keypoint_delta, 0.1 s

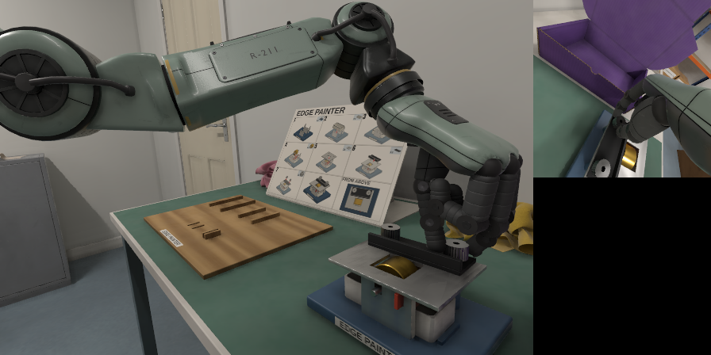R 202 151 313, -2 100 2, 59 2 -80, 2, tips 10 41 149, 32 70 150, 9 53 84, -13 50 75. Camera 251, -1 20 98, 100 7 0

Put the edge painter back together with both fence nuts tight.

R500500500502500496497500503t512510496i493492496m500500499r500500500
